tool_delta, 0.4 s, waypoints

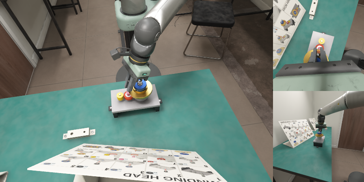R -61 507 407, -33 93 -18, -47 0 88, 10. Base. Camera 643, -5 80 60, 100 6 0

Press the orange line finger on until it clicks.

R501500499500499500520 B500500500
